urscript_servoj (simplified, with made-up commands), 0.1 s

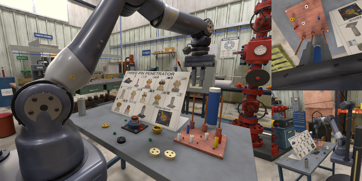R joints 24 42 53 0 86 -20, 563 -228 247, -1 0 -100, 7 100 0, 19. Torso joints 421. Base. Camera -39 -364 319, 76 62 -18, 63 -78 -1
servoj([0.4242, 0.7301, 0.9222, -0.0057, 1.4938, -0.3536])
rq_move(212)
set_torso([0.421])
set_base([0.000, 0.000, 0.0000])

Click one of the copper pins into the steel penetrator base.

servoj([0.3814, 0.8192, 0.8266, -0.0026, 1.4955, -0.3113])
set_base([0.000, 0.000, -0.0004])
